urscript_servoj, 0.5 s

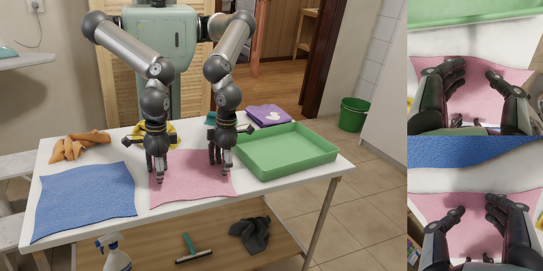R joints 106 2 -129 54 -67 34 -36, 673 -88 822, 0 0 -100, -100 -1 0, 37, tips 0 -28 145, 23 27 147, 0 27 147, -23 27 147. L joints 106 4 -128 53 -68 35 -38, 680 110 825, 0 -1 -100, 100 1 0, 37, tips 0 29 145, 23 -26 146, 0 -26 146, -23 -26 146. Torso joints 603. Base. Camera 1380 -141 1374, -83 22 -51, 24 97 3
servoj([1.8486, 0.0281, -2.2434, 0.9503, -1.1654, 0.5989, -0.6259]) # right
rq_move(180) # right
set_thumb([0.000, -0.028, 0.145]) # right
set_index([0.023, 0.027, 0.147]) # right
set_middle([0.000, 0.027, 0.147]) # right
set_ring([-0.023, 0.027, 0.147]) # right
servoj([1.8441, 0.0666, -2.2368, 0.9300, -1.1804, 0.6033, -0.6654]) # left
rq_move(180) # left
set_thumb([0.000, 0.029, 0.145]) # left
set_index([0.023, -0.026, 0.146]) # left
set_middle([0.000, -0.026, 0.146]) # left
set_ring([-0.023, -0.026, 0.146]) # left
set_torso([0.603])
set_base([0.000, 0.000, 0.0000])

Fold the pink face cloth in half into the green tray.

servoj([1.8426, 0.0273, -2.2442, 0.9484, -1.1612, 0.5952, -0.6247]) # right
rq_move(178) # right
set_thumb([0.000, -0.029, 0.145]) # right
servoj([1.8394, 0.0651, -2.2372, 0.9277, -1.1788, 0.6009, -0.6641]) # left
rq_move(179) # left
